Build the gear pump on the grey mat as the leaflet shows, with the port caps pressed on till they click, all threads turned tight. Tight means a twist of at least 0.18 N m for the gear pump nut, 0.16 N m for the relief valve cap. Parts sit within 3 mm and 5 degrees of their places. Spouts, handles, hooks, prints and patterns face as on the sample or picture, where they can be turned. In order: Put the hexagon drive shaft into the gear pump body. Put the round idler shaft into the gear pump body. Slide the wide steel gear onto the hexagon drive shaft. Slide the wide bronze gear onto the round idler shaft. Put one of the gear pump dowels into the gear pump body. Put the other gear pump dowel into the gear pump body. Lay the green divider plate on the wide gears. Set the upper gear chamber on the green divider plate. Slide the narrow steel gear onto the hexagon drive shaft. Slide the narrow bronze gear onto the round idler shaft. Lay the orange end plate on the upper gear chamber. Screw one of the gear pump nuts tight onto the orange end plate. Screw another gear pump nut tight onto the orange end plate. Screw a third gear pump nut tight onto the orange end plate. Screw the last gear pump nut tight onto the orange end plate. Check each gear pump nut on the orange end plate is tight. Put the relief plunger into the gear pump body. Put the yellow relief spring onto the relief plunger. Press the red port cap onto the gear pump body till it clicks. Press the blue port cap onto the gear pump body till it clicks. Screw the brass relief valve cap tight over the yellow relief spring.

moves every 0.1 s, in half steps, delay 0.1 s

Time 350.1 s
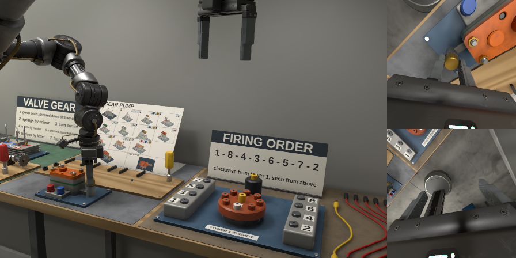C512 R514501420499600500561501421110e477434370 L416608520499600499471500596029e385502559

L504500500500540498500
L504500498500546498500
Re500500500 L504500498500570500500e500504500
Re500500500 L504500498500598500500e498508502
L504500498500618500500
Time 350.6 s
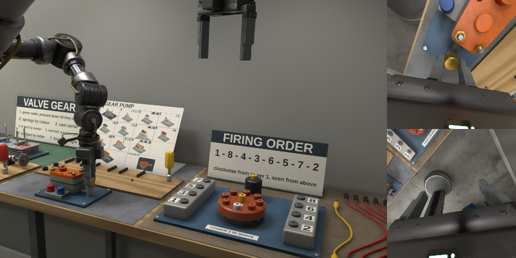C512 R514501420499600501561501421110e477434370 L416608520500600500515500599029e386501558

L504500498500622498500
Re500500500 L504500498498624498500e500502500
L502500498498624500500
L502500498498624500500
L502500498500624500500
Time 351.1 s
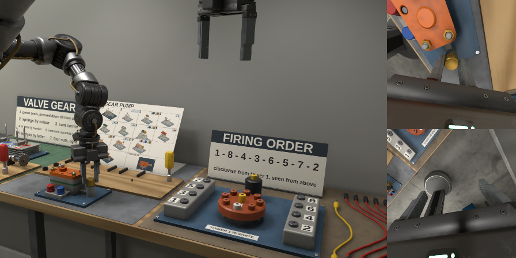C512 R514501420499600501561501421110e477434370 L416608521500600500585500553029e386501558

L502500498500624500500
L502500498500618500500
L502500498500580500500
hold
hold
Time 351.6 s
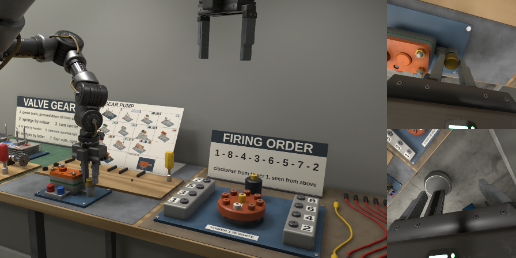C512 R514501419499600501561501421110e477434370 L416608521500600500590500455029e388498557

hold
L500500498500500500510
L500500498500500500507
hold
hold
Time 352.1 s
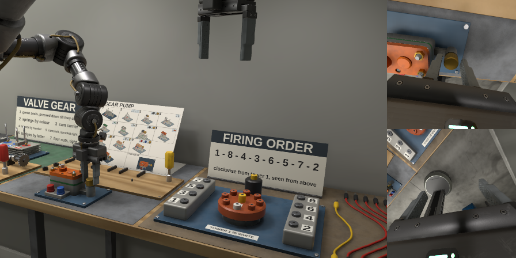C512 R514501420499600501561501421110e477434370 L416608520500600500588500452039e388498557

L500500500500492500500
L500500500500454500500
L500500500500412500500
L500500500500382500500
L498500500500376500500
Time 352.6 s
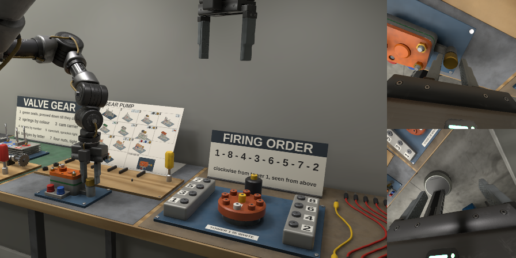C512 R514501419499600501561501421110e477434370 L416608520500600500599500485036e387499557

L500500500500374500500e487514511
L500500500500374500500
L500500500500374500500
L500500500500374500500
L500500500500374500500e489514507
